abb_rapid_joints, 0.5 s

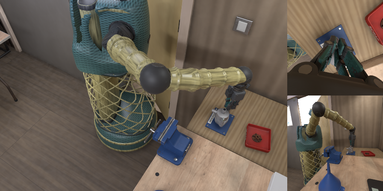R joints 129 51 41 106 -71 -68 -164, 721 -342 106, 1 1 -100, 42 -91 0, 8. Torso joints 613. Base. Camera 468 -1265 1199, -15 62 -77, 97 23 0
MoveAbsJ [128.9,51.3,40.6,106.1,-71.1,-67.5,-163.7], vmax, fine, tool0;
g_MoveTo 7.9;
Set_torso [612.8];
Set_base [0.0,0.0,0.0];

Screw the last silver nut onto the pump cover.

MoveAbsJ [135.0,45.5,30.0,106.3,-64.9,-60.3,-106.7], vmax, fine, tool0;
g_MoveTo 0.0;
Set_torso [611.9];
